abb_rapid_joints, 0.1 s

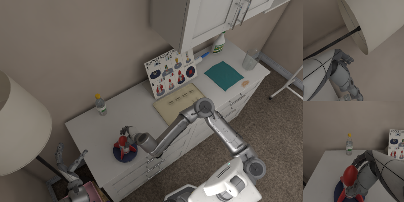R joints 113 13 -83 102 61 -79 144, 545 295 179, 13 47 -87, 97 -26 1, 69, tips 12 8 134, 25 93 136, 7 94 136, -11 44 70. L joints 38 133 -63 108 -86 -36 -60, 528 546 356, 76 -63 16, -63 -77 -3, 104, tips 9 10 133, 25 -112 135, 7 -113 135, -11 -113 131. Torso joints 556. Base. Camera 35 392 1333, 49 -26 -83, -44 -90 2
T_ROB_R: MoveAbsJ [113.3,13.4,-82.5,101.6,61.3,-79.3,144.3], vmax, fine, tool0;
T_ROB_R: g_MoveTo 69.1;
T_ROB_R: Set_thumb [11.7,8.1,133.6];
T_ROB_R: Set_index [25.4,93.1,135.6];
T_ROB_R: Set_middle [6.7,93.7,135.5];
T_ROB_R: Set_ring [-10.7,43.6,70.4];
T_ROB_L: MoveAbsJ [37.7,133.1,-63.1,107.7,-85.6,-35.9,-59.7], vmax, fine, tool0;
T_ROB_L: g_MoveTo 103.7;
T_ROB_L: Set_thumb [8.8,10.0,133.1];
T_ROB_L: Set_index [24.9,-112.4,134.9];
T_ROB_L: Set_middle [6.5,-112.7,135.3];
T_ROB_L: Set_ring [-11.4,-113.2,131.3];
Set_torso [556.1];
Set_base [0.0,0.0,0.0];

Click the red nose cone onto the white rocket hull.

T_ROB_R: MoveAbsJ [114.6,15.0,-80.4,102.2,63.5,-80.4,142.8], vmax, fine, tool0;
T_ROB_R: g_MoveTo 68.4;
T_ROB_R: Set_thumb [11.6,8.9,133.7];
T_ROB_R: Set_index [25.4,93.2,135.2];
T_ROB_R: Set_middle [6.7,93.5,135.5];
T_ROB_R: Set_ring [-10.7,43.6,70.5];
T_ROB_L: MoveAbsJ [37.7,133.2,-63.1,107.7,-85.6,-35.9,-59.7], vmax, fine, tool0;
T_ROB_L: Set_thumb [8.8,9.9,133.1];
T_ROB_L: Set_index [24.9,-112.5,134.8];
T_ROB_L: Set_middle [6.5,-112.5,135.3];
